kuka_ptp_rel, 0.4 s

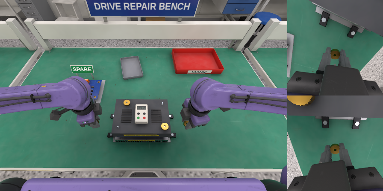R joints 111 63 68 141 -56 -98 3, 329 -180 73, -1 0 -100, 98 21 -1, 23. L joints 123 65 56 141 -56 -93 21, 333 198 74, 0 0 -100, -98 -22 0, 23. Torso joints 721. Base. Head 0 56. Camera 122 0 575, 57 0 -82, 0 -100 0

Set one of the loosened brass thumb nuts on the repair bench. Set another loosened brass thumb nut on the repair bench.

R: PTP_REL {A1 -3.77, A2 -1.31, A3 -3.22, A4 -0.97, A5 -8.03, A6 4.39, A7 5.14}
R: GRIP(14.1)
L: PTP_REL {A1 -5.87, A2 -1.39, A3 -1.10, A4 -1.36, A5 -7.18, A6 3.52, A7 -6.20}
L: GRIP(14.1)
